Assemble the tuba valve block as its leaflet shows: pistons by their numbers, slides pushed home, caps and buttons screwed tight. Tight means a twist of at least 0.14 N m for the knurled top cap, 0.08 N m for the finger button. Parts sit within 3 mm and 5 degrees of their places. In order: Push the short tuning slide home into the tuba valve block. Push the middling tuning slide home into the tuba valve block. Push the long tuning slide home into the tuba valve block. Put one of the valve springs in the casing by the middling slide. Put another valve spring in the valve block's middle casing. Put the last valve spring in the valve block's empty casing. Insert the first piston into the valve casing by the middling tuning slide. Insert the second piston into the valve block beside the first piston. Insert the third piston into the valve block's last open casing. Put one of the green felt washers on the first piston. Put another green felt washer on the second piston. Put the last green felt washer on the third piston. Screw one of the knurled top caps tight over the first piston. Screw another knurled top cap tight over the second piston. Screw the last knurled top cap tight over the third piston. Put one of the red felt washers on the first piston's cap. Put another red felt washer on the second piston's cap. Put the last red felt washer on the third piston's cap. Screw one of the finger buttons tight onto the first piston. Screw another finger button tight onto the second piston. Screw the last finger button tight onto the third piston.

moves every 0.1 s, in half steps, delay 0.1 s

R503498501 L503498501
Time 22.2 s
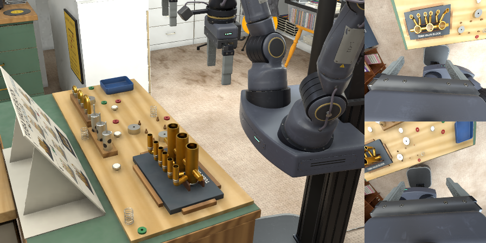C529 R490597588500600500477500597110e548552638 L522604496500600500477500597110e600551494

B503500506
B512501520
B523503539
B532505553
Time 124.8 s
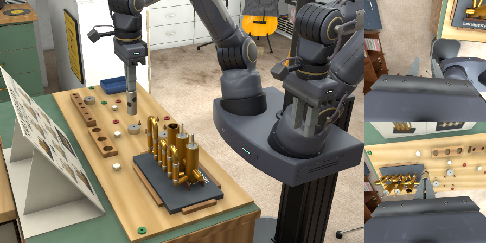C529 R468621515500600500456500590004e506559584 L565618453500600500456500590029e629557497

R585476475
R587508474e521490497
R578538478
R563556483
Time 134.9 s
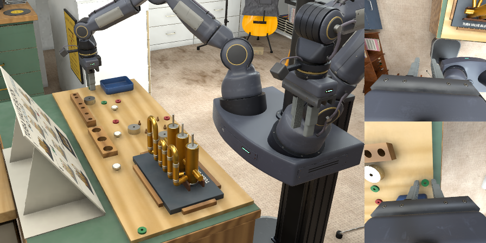C529 R413678636500600500456500590032e482582629 L565618453500600500456500590029e629556497

hold
hold
hold
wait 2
R507482492
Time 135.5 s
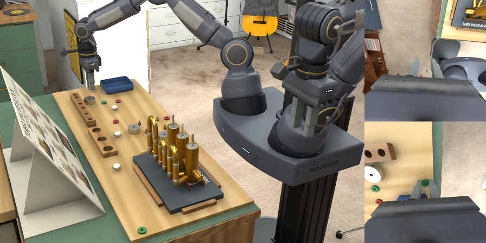C529 R413678636500600500456500590019e482582629 L565618453500600500456500590029e629556497

R513466481
R528456459
R542458437
R551462418
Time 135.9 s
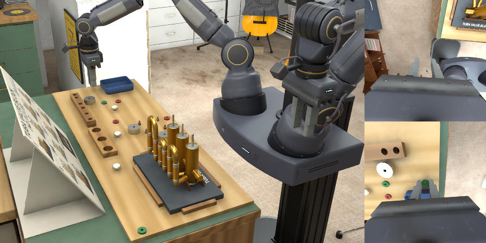C529 R416671631500600500456500590019e485578627 L565618453500600500456500590029e629556497

R555468412
R556470409
R558470408
R559470408
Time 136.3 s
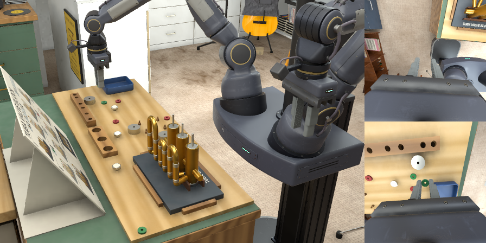C529 R427665612500600500456500590019e493567622 L565618453500600500456500590029e629556497

R558470408e536472486
R557470407
R557470411
R559470408
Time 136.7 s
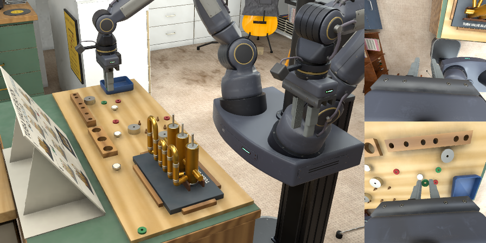C529 R439659593500600500456500590019e501561618 L565618453500600500456500590029e629557497

R558470410
R557470411
R557470411
R558470408
